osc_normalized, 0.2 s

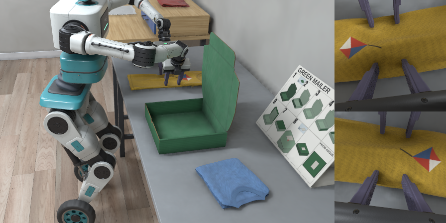R 465 47 20, -10 46 -88, 98 22 0, 55. L 436 169 22, 11 -46 -88, -97 -23 0, 55. Base. Camera 440 -1638 824, 0 87 -50, 100 2 3

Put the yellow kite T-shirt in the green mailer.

[0.000, 0.000, 0.000, 0.000, 0.000, 0.000, 0.14, 0.005, -0.003, -0.012, 0.000, 0.000, 0.000, 0.15, 0.000, 0.000, 0.000]
